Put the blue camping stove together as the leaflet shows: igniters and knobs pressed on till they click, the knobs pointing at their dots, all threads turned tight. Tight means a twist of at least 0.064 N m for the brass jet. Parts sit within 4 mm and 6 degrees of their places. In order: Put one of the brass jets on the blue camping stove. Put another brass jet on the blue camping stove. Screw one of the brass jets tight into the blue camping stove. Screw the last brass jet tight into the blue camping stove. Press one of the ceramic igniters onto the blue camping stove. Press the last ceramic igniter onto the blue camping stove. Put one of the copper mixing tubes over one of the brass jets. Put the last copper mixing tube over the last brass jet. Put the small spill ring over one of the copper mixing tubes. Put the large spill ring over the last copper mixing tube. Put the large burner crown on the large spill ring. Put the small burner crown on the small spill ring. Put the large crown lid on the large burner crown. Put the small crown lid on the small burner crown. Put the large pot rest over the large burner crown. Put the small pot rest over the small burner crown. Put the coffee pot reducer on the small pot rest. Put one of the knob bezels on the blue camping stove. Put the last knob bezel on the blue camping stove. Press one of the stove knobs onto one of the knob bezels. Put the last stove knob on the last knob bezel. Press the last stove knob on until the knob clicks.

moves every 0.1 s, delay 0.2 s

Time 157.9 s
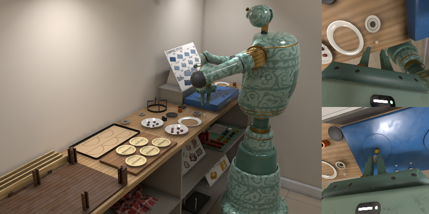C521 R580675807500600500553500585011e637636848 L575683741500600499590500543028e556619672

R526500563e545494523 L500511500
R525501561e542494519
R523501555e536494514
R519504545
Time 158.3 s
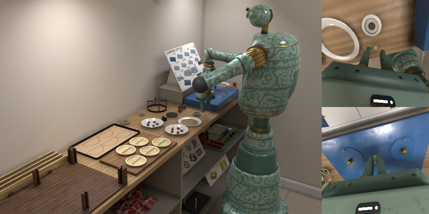C521 R591675833500600500553500585011e656635860 L576693742501600500588499547028e559625672

R513509529
R506513513
R502510504
hold
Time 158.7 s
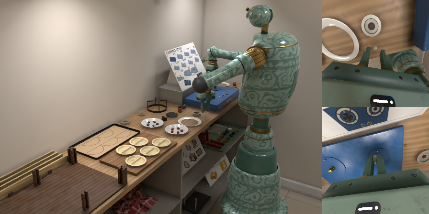C521 R599677852501600500553500585011e668633864 L576693742501600500588500547028e559625672

hold
hold
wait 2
R499499498
hold
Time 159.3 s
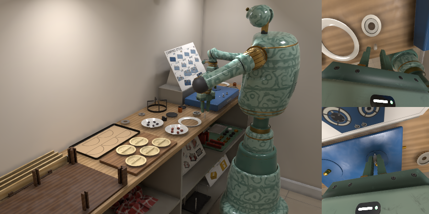C521 R599679854501600500553499585011e669635864 L576693742501600500589500547028e559625672

hold
hold
R501506500500501500500 L500508499
R500512500 L500517500
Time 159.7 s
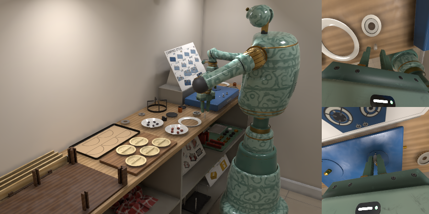C521 R599679853501600500553499585011e669635864 L576693742501600500589500547028e559625672

R500514500 L500522500
R500512500 L500519500500499500472
R501510500 L500512499
R501508500
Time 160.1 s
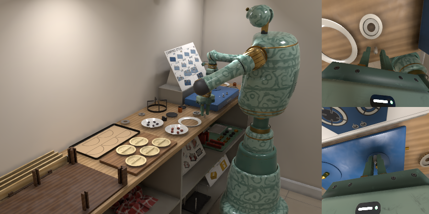C521 R599684853501600500554499584011e669637863 L576700742501600500588500547027e560628673

R500508500
R500508500
R500511500
R500513500
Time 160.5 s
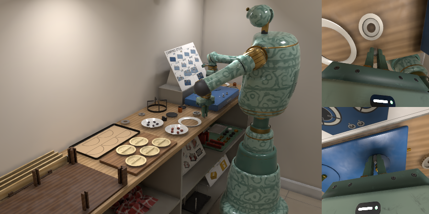C521 R599686853500600500554500584011e670638862 L576701742501600500588499547011e561630673

R500514500e502509494
Re502509494
hold
hold
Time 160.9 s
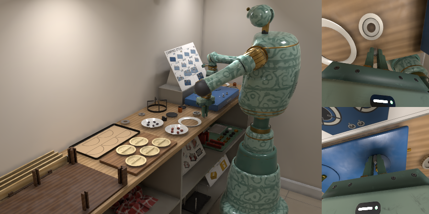C521 R599686853500600501553500585011e670639861 L576701742500600501588500547011e561630673

R501506500
R501499500
R500498500
hold
hold
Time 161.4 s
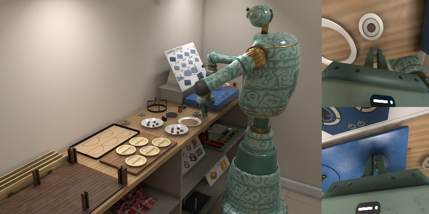C521 R599686853500600500553500585011e670639861 L576701742501600500588499547011e561630673

Re499506495
R500497500e498517487
Re497525479
Re495527475
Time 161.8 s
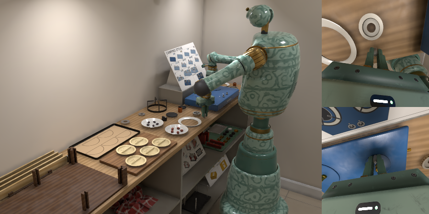C521 R599686853500600500553500585011e670640861 L576701742501600500588499547011e561630673

R500497500e493526473
R500497500501501500500e491524472
Re490522471
R500498500e491516476
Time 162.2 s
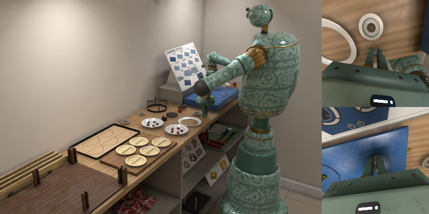C521 R599686853501600500553500585011e668651851 L576701742501600500588499547011e561630673

Re494508487
hold
R500498501500500500500
hold
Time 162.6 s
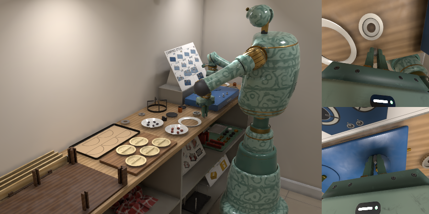C521 R599686853501600501554499584011e665658841 L576701742501600500588499547011e561630673

R500498501500500500513
hold
hold
R500494499 L500497500
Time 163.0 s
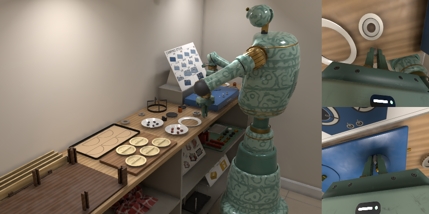C521 R599686853500600500554500584024e665658841 L576701742501600500588499547011e561630673

R499486499e504484522 L501488500
R500472500e506469539 L501473503
R503460502500499500500e507454549 L500459507
R514457512e518445550 L499453520
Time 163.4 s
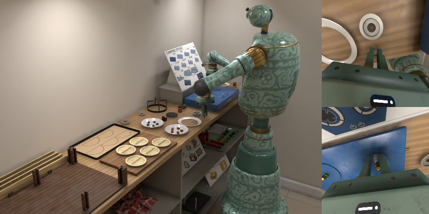C521 R599683853500600501554499584024e665654845 L576699742501600500588500547011e560629673

R529463525499500500518e534445543 L498454537
R541476537 L497465553
R547489543 L496481562500500501500
R549497545e551484504 L495492567
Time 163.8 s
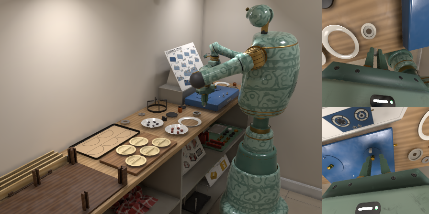C521 R604667858501600501554498584026e673634865 L575681750501600500588499547011e555619681

R550500546e548486499 L495497567
R550500546e544489495 L495499568
R550500546e537492493 L495500568
R550503546e530501489 L495500564
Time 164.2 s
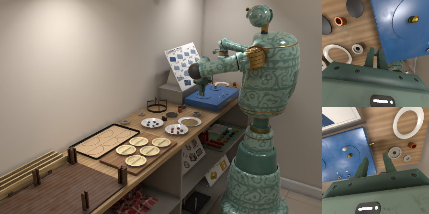C521 R624664877500600500554500584042e694626868 L572676777500600499588500547011e556616707

R549509545e520512486 L496500555
R545522540501501499500e510526482 L496503542502500501500
R538539533 L497507527
R525549521 L498507513
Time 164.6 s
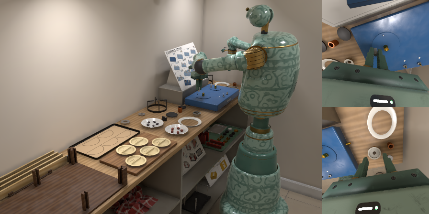C521 R643665896499600500553501585042e707626864 L570676803501600499588500547011e567615731

R513550510 L498504504
R504541503e487527485
R500531500
R499518499
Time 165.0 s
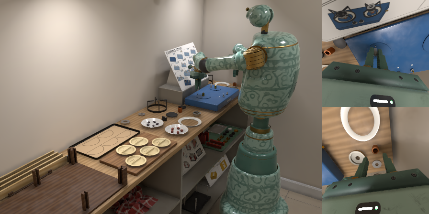C521 R655683907499600500554500584042e705639856 L570678811500600500588500547011e573616738

R499508498
hold
hold
R500500500 L500501499
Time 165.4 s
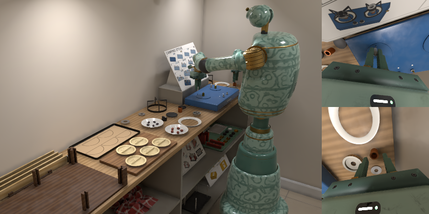C521 R655692907500600501554500584042e703645853 L569678811500600500588500547011e573616738

R500507500499500500500 L501506500500501500500
R499514499 L501512500
R498518499 L501514500
R498516499500499500475 L500513500
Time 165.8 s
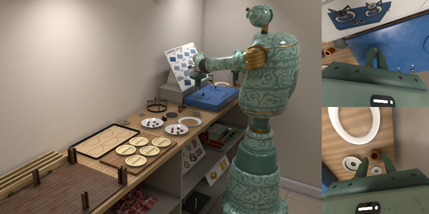C521 R655693907500600500554500584042e702645852 L569679810500600500588500547011e573616738

R499509499 L500510500
R500503499 L501509499
L500508499
L500508500
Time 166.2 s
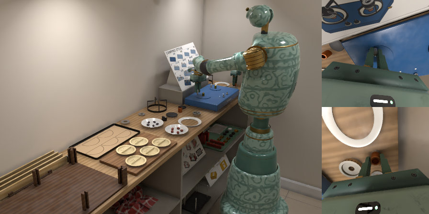C521 R654699907500600500553500585027e700647851 L570685811500600500588500547011e575619739

L500510500
L500512499
L500513499
hold
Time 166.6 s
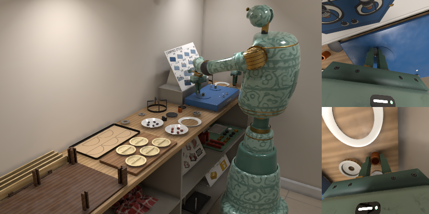C521 R654699907500600500553500585026e700647851 L570686811500600501589500547011e576620739

hold
L500506499
L500500499
L500498499
hold
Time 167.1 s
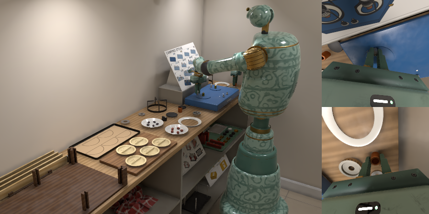C521 R654699906500600500553500585026e700647851 L570686811500600501589500546011e575620739

hold
L500498499500500500513
hold
hold
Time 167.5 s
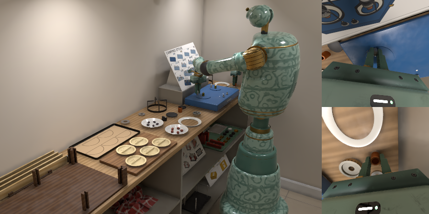C521 R654699907500600500553500585026e701647851 L570686811500600501588500547011e575620739

L500499500
R500500500 L500498500
R500493500 L500491500
R500483499 L500482500
R499468497e506490507 L499469497
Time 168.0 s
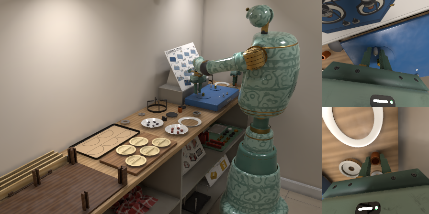C521 R654699907500600500553500585026e701647851 L570685811500600501588500547024e575620739

R496458494 L497459492
R487451485 L489454479
R478454473 L480460465499500500518
R468466462 L472474453
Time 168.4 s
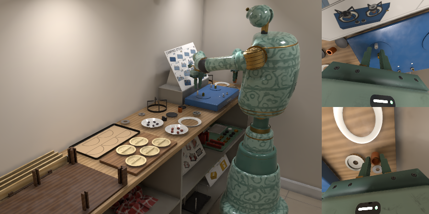C521 R653688906500600500553500585026e703643854 L569674809500600501588500547024e571614737

R461480454e495483513 L468487446
R458491450e487492511 L465496444
R458496450e480497510 L463500445
R458499449e474501508 L459504449499500499500
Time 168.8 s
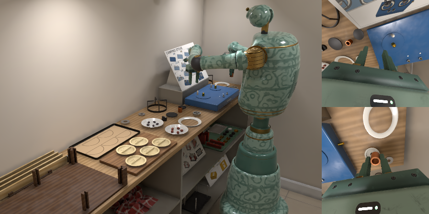C521 R641674891501600500553499585026e705633860 L559662792499600501588500547042e558608719

R457499449e467505506 L457508454
R457499449e462509503 L468522469
R458499450e458511500 L482536482
R463499456e459510498 L493541493
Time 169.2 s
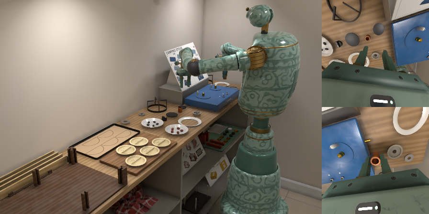C521 R625673871501600500553499585026e695633864 L542663771500600500589500546042e553610699

R469499463e464509496 L498540498
R479502474e475508495 L500539500
R487506484 L500537500
R495505493 L501530500
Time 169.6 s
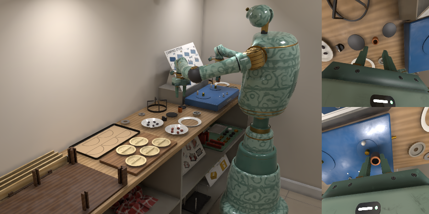C521 R610673852501600500553499585026e678637863 L537679766501600500589499546042e555619696

L501521501
L501510500
hold
hold
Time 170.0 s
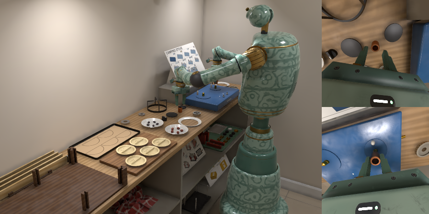C521 R607675848501600500553500585026e674639861 L538692766501600500589500547042e558626698

hold
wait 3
R501500500
L500500500
hold
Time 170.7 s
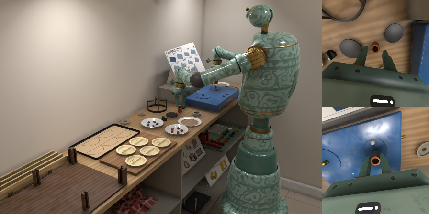C521 R607675848501600500553500585026e674639861 L538692766500600500588500547042e558626698

R500499500
R500500500 L501501499
R499505500 L501507499
R499510500500500501500 L500514499
R499513500 L500518500
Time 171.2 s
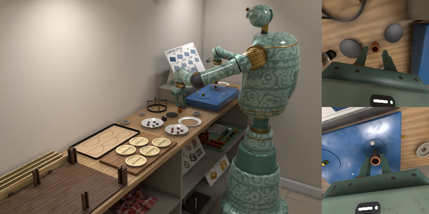C521 R607676849501600500553500585026e675639861 L538693766500600500588500547042e558627698

R500514500 L500516500500500500476
R500512500 L500510500
R500509500
R500508499
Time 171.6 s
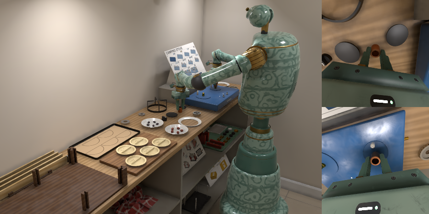C521 R606681849500600500553500585026e675643859 L537699766500600500588500547027e560630699

R500507500
hold
hold
hold
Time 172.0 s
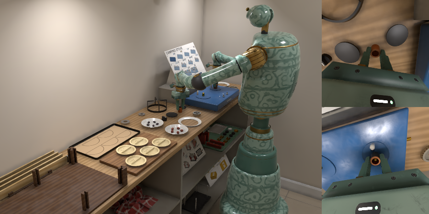C521 R606684849500600500553500585026e676645857 L537699766500600500588500547027e560630699

hold
R500501500500500500511
hold
R499500500
hold
R500494500e498499501 L500499499
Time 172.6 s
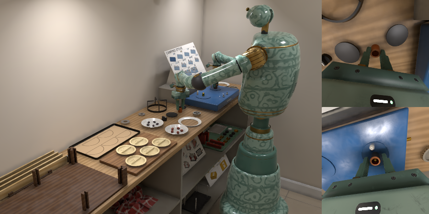C521 R606685849500600500553500585037e676646856 L537699766500600500588500547027e560630699

R500486500e498493506 L501492499
R502473505e498482514 L501477499
R505460512500498500500e500470522 L501461500
R512460527500496500517e508468522 L504450503500499500500
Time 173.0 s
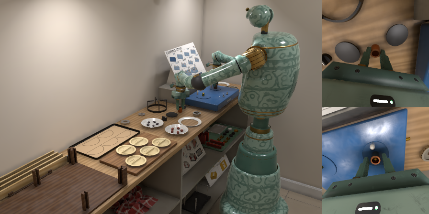C521 R606682849500600500553500585037e676645857 L537698766500600500588500547027e560629699

R518471545500495500500e518475516 L510446508500497499500
R523484559500494499500e523485508 L522455518500493499500
R525493564500493499500e521493503 L536474531500488500500
R526498566500493500500e519492503 L546490540500484500500
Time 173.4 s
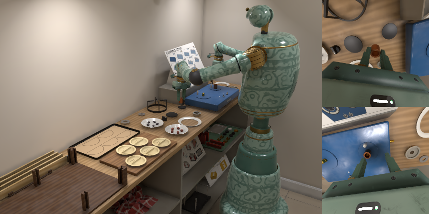C521 R610668860500600500549500587054e679633866 L539680767500600500588500548027e555620697

R526501566500493500500e513493502 L549498543500483500500
R526500567501492500500e504498500 L548499544500483499500
R525501567502492500500e493503499 L548499544500483499500
R522511559502493499500e485509497 L545499540500484500500
